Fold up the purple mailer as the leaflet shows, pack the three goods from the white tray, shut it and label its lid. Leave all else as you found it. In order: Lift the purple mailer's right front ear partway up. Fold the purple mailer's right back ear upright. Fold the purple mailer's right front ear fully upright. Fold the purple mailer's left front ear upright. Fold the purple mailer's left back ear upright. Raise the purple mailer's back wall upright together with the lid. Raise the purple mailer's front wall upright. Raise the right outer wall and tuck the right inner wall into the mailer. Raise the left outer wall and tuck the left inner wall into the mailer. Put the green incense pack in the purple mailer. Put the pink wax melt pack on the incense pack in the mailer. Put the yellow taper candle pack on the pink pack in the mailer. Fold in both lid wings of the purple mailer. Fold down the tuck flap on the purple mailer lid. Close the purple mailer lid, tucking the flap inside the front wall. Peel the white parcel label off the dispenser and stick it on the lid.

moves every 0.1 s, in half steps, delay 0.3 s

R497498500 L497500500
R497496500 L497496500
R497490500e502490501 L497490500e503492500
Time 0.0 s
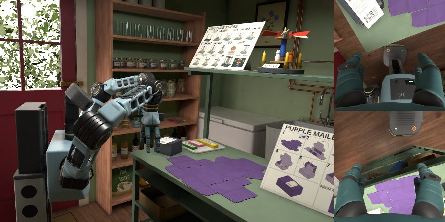C511 R486583504500600500472500596112t519434631i519566631m481566631r481434631e447555444 L474581585500600500528500404112t519566631i519434631m481434631r481566631e409549618

R497480500e502480501 L497480500e503482500
R497468500e502468501 L497470500e502468501
R497458500e502458501 L497460500e500458500
R497448500e502450501 L499448502e501450498
R497440500e500444503 L499438502e503446497
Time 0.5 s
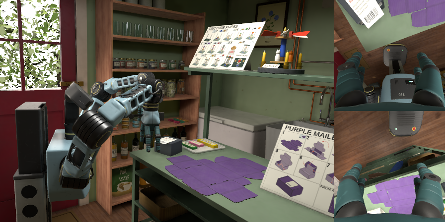C511 R486582504500600500472500596112t519434631i519566631m481566631r481434631e447554444 L474579585500600500528500404112t519566631i519434631m481434631r481566631e409548618

R497434500e500442506 L497432500e504444495
R499438502e502444504 L497438500e503446497
R499442502e500446503 L497444500e501448498
R497446500e502448501 L497448500e503448500
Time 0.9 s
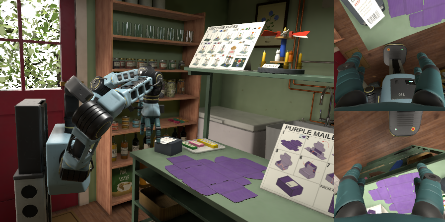C511 R486574504500600500472500596112t519434631i519566631m481566631r481434631e446546444 L474571585500600500528500404112t519566631i519434631m481434631r481566631e409540618

R497446500e500448500 L497446500e503448500
R497448500e500448500 L497448500e502448501
R497448500e502446501 L497446500e501448498
R497448500e502448501 L497448500e501448498
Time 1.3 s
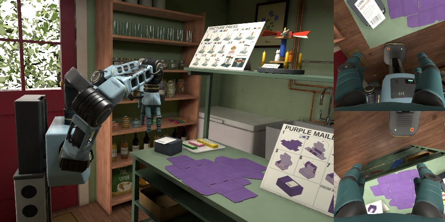C511 R486564504500600500472500596112t519434631i519566631m481566631r481434631e446537445 L474561585500600500528500404112t519566631i519434631m481434631r481566631e409531618

R497448500e502448501 L497448500e501448498
R497446500e502448501 L497448500e503448500
R497448500e502448501 L497448500e502448501
R497446500e502446501 L497446500e503448500
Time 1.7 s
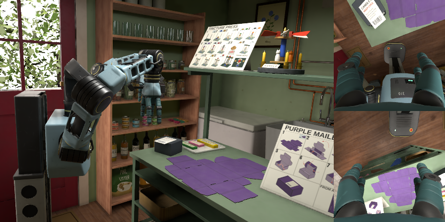C511 R486555504500600500472500596112t519434631i519566631m481566631r481434631e446528445 L474552585500600500528500404112t519566631i519434631m481434631r481566631e409522617

R497448500e502448501 L497448500e502448501
R497446500e502446501 L497446500e503448500
R497446500e502446501 L497446500e501448498
R497446500e502446501 L497444500e501448498
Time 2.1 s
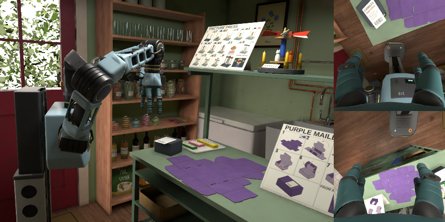C511 R486546504500600500472500596112t519434631i519566631m481566631r481434631e446519445 L474543585500600500528500404112t519566631i519434631m481434631r481566631e409513618

R497446500e502446501 L497446500e501448498
R497448500e502448501 L497448500e502448501
R497446500e502448501 L497448500e503448500
R497448500e502448501 L497448500e503448500
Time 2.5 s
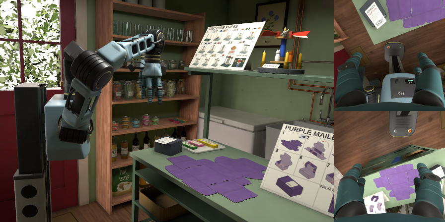C511 R486537504500600500472500596112t519434631i519566631m481566631r481434631e446510445 L474534585500600500528500404112t519566631i519434631m481434631r481566631e410504618

R497446500e502448501 L497448500e501448498
R497450500e502448501 L497450500e502448501
R497450500e503448500 L497450500e502448501
R497454500e501448498 L497454500e500448503
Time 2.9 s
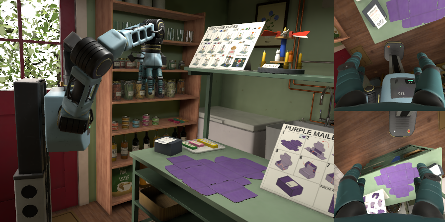C511 R486528504500600500472500596112t519434631i519566631m481566631r481434631e446501445 L474525585500600500528500404112t519566631i519434631m481434631r481566631e410495618

R497462500e503454497 L497462500e500452503
R497472500e501466498 L497472500e500464503
R497482500 Le502480501
L499492502
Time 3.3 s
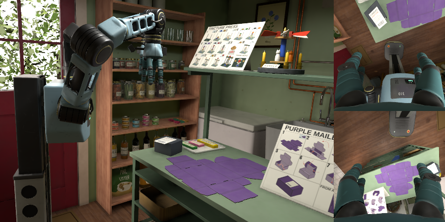C511 R486520504500600500472500596112t519434631i519566631m481566631r481434631e446492444 L474517584500600500528500404112t519566631i519434631m481434631r481566631e409486618

hold
hold
hold
hold
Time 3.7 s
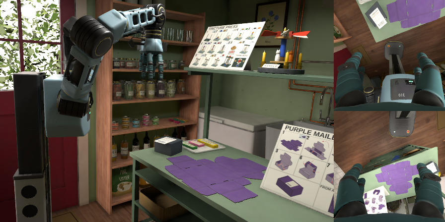C511 R486516504500600500472500596112t519434631i519566631m481566631r481434631e447488444 L474514584500600500528500404112t519566631i519434631m481434631r481566631e409482618

B501497502
B505488506
B509477512
B514467518
L506498487 B518458522
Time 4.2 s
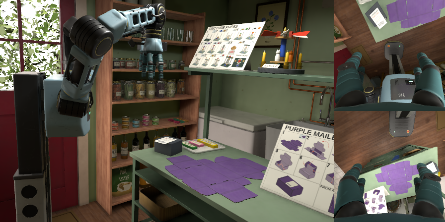C511 R486516504500600500471500596112t519434631i519566631m481566631r481434631e447488444 L474514585500600500528500404112t519566631i519434631m481434631r481566631e409482618

B521450526
B523445529
B525442532
B526440532
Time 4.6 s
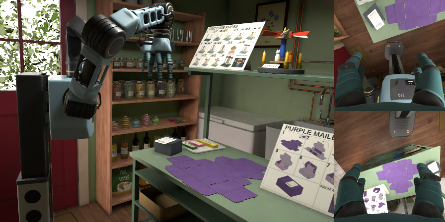C511 R496516498500600500467500594112t519434631i519566631m481566631r481434631e460488436 L480514578500600500533500406112t519566631i519434631m481434631r481566631e414482608

B526440532
B525443531
B523447529
R495498503 B520453525
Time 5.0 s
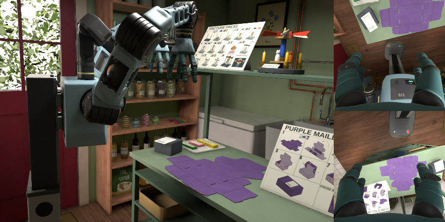C511 R516516488500600500459500591112t519434631i519566631m481566631r481434631e485488423 L493513566500600500541500409112t519566631i519434631m481434631r481566631e424482590

B516461521
B512471516
B508481510
B503491504
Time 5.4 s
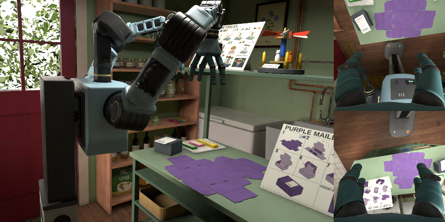C511 R536516479499600500451500587112t519434631i519566631m481566631r481434631e510488413 L506513556499600500549500413112t519566631i519434631m481434631r481566631e435482575

hold
hold
hold
hold
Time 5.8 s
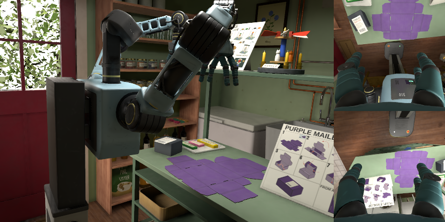C511 R543516477500600500448500586112t519434631i519566631m481566631r481434631e520488410 L511513552500600500552500414112t519566631i519434631m481434631r481566631e439482569

hold
hold
L501504496496500499500
L508514488488500495500
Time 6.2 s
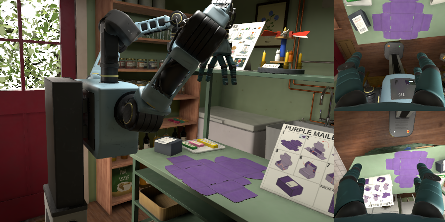C511 R542516478500600500448500586112t519434631i519566631m481566631r481434631e519488410 L510513553500600500552500414112t519566631i519434631m481434631r481566631e439482569

L518528476479498490500
L533540462468496488500
L543546447456494483500
L549550431442488481500
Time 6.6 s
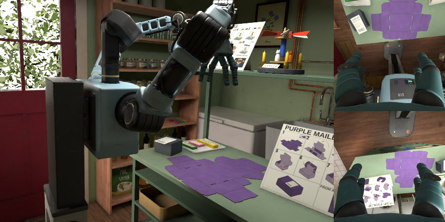C511 R543516477500600500448500586112t519434631i519566631m481566631r481434631e520488410 L511514552500600499552499414112t519566631i519434631m481434631r481566631e440482569

L552546418431482479500e510550565
L552536410418474482500e509562572
L553520408407464485500e505572576
L554502414397452490500e498582578
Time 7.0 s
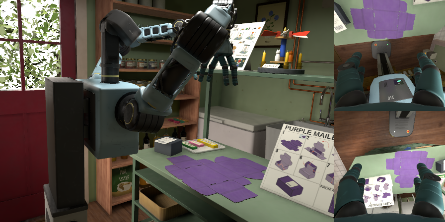C511 R543516477500600500448500586112t519434631i519566631m481566631r481434631e520488410 L519522543509597476553475419112t519566631i519434631m481434631r481566631e441486575

L553482430386442497500e493592578
L553466454380434504500e484600576
L553452485373426512500e481604568
L554442518372422516500e474604560
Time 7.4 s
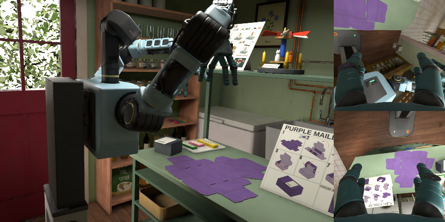C511 R543516477500600500448500586112t519434631i519566631m481566631r481434631e520488410 L528526527525572436562437453112t519566631i519434631m481434631r481566631e443497587

L551430542374422517500
L548414555385426514500
L537402546408434508500e521592521
L523396525437448506500e544578507
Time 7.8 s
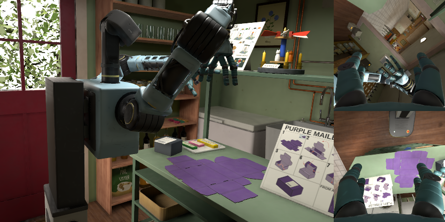C511 R543516478500600500448500586112t519434631i519566631m481566631r481434631e519488410 L539518521554520418569434530112t519566631i519434631m481434631r481566631e440513598

L508412507464464511500e562574496
L504456501486478525500e571580488
L518540510510484549500e571582482
L540650524535488573500e565584477
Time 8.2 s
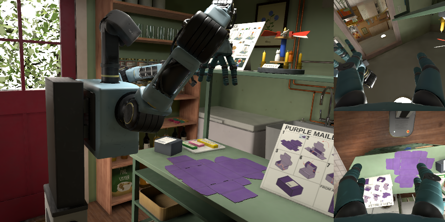C511 R543516478500600500448500586112t519434631i519566631m481566631r481434631e519488410 L547501529582483445549470582112t519566631i519434631m481434631r481566631e441527603

L548750536557494592500e559578472
L534812543572502603500e549572471
L499832547578510608500e541562472
L459816550577518607500e535552472
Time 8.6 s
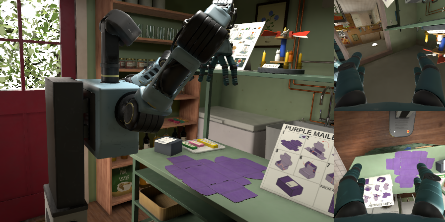C511 R543516477500600500448500586112t519434631i519566631m481566631r481434631e520488410 L549500531590497456543481588112t519566631i519434631m481434631r481566631e452540600

L426782552571524601500e532542472
L407736552562526594500e527536475
L401686549553526583500e523530477
L408642542542524571500e520522480
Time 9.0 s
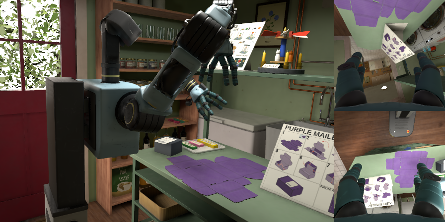C511 R543516478500600500448500586112t519434631i519566631m481566631r481434631e519488410 L553559539566569470560476576112t519566631i519434631m481434631r481566631e459552596

L422600535534522556500e514518483
L441568525523516541500e512514486
L463538518515510526500
L481516510
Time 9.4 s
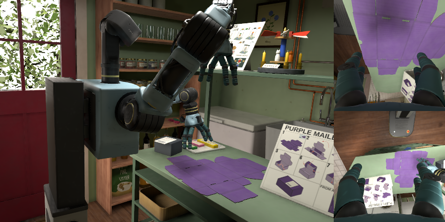C511 R543516477500600500448500586112t519434631i519566631m481566631r481434631e519488410 L537595548520597490580490559112t519566631i519434631m481434631r481566631e462558593

L492504503
hold
hold
hold
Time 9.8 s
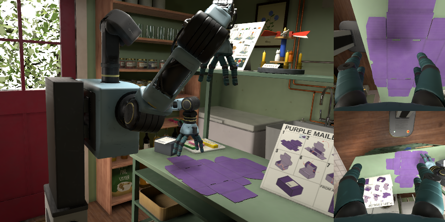C511 R543516477500600500448500586112t519434631i519566631m481566631r481434631e519488410 L529604551501600499585500552112t519566631i519434631m481434631r481566631e463560591

hold
L497498500
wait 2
L497498500
R501500496503502500500
R513506488506506500500e499508486
R532514475513510501500e498518469
R554524459521514500500e497528452
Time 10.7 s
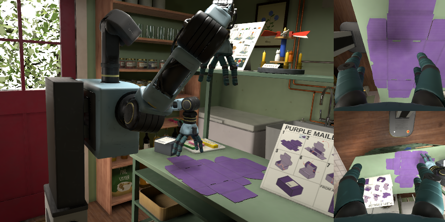C511 R543516477500600500448500586112t519434631i519566631m481566631r481434631e520488410 L528604551500600500585500552112t519566631i519434631m481434631r481566631e463560591

R571536445528518501500e495542435
R584554437536522502500e496558422
R587574433541520504500e497576415
R587598440547518504500e501594413
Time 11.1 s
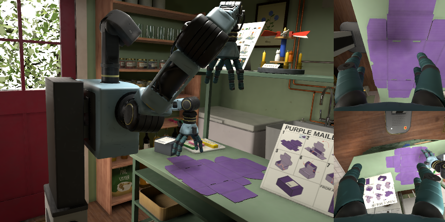C511 R549519473500600509454492588112t519434631i519566631m481566631r481434631e519490405 L528604552500600499585500552112t519566631i519434631m481434631r481566631e463560591

R581620456550514506500e506612417
R564642484553508509500e514626432
R543654521553500509500e523642449
R514662560550490509500e531642471
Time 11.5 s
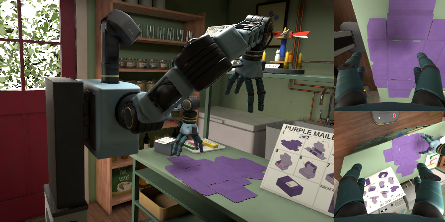C511 R562529464499596530463472589112t519434631i519566631m481566631r481434631e519502391 L528604551500600500585500552112t519566631i519434631m481434631r481566631e463560591

R484662589543486511500e539636492
R457662595529482515500
R434656588514482517500
R417646574503480518500e531574522 Le500500500
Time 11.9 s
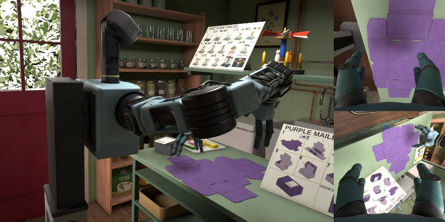C511 R572557467493579560467441574112t519434631i519566631m481566631r481434631e522525381 L528604551500600500585500552112t519566631i519434631m481434631r481566631e463560591

R408632563498480517500e527560524
R406610553498480514500e524544524
R410590546498482511500e523538525
R422570535498484509500e518530521
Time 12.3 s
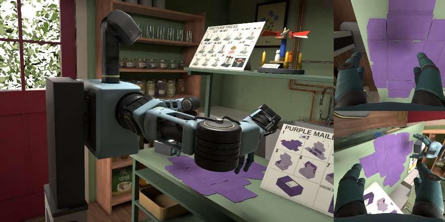C511 R561584482478572566466431564112t519434631i519566631m481566631r481434631e528543383 L528604552500600500585500552112t519566631i519434631m481434631r481566631e463560591

R438550526498486506500e515524519
R457530516e511516515
R477514509497494503500e508512509
R489504504499498502500e505508507
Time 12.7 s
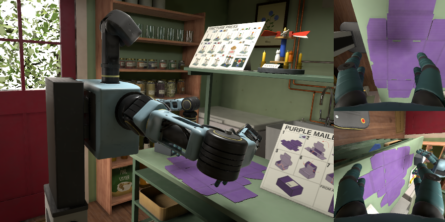C511 R547599490466571562464429561112t519434631i519566631m481566631r481434631e531550387 L528604551500600500585500552112t519566631i519434631m481434631r481566631e463560591

Re503502503
hold
hold
hold
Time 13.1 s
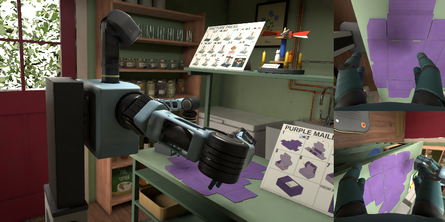C511 R543602491463571560463429560112t519434631i519566631m481566631r481434631e533552388 L528604551500600500585500552112t519566631i519434631m481434631r481566631e463560591

R497510500t500509500i500491500m500491500r500509500 L520548501
R497522500t500512500i500488500m500488500r500512500 L540596503501500498500
R497534500t500511500 L538618502
R498536499t500511499i500490499m500490499r500510499 L523604501
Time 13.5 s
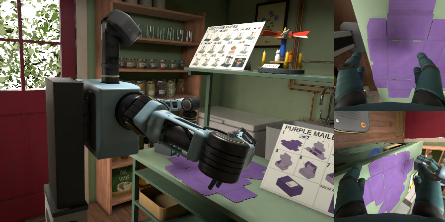C511 R543602491463571560463429560112t519434631i519566631m481566631r481434631e533551388 L528604551500600500585500552112t519566631i519434631m481434631r481566631e463560591

R496536499t500511500i500489500m500489500r500511500 L506576502501500498500
R494534500t500511500i500489500m500489500r500511500 L496554502
R494534500t500512500i500488500m500488500r500512500 L493530499
R497534500t500512500i500489500m500489500r500511500 L490514494
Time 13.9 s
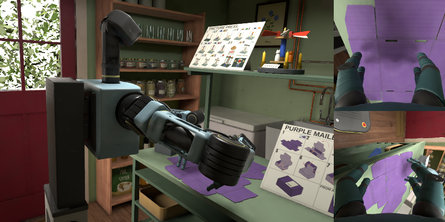C511 R543607491463570560464429560087t519449631i519552631m481552631r481448631e533553389 L534622552500600500585500552112t519566631i519434631m481434631r481566631e466565587

R498534499t500512500i500489500m500489500r500511500 L476504485
R497534500t500505500i500489500m500489500r500511500 L461504474
R497534500t500504500i500495500m500495500r500505500 L454504471
R497534500t500502500i500495500m500495500r500505500 L458504472
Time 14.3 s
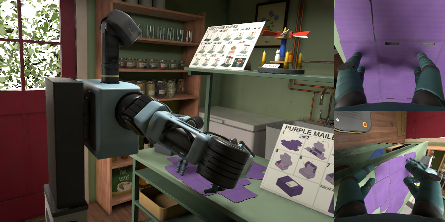C511 R543613491463571560463429560060t519463631i519540631m481540631r481460631e533555389 L534627551500600500585500552112t519566631i519434631m481434631r481567631e465568586

R497528500t500506499i500493499m500493499r500507499 L472506481
R499522502t500501500i500499500m500499500r500501500 L484508491r500499501
R499512502i500499500m500499500r500501500 L493508496
Lr500498501
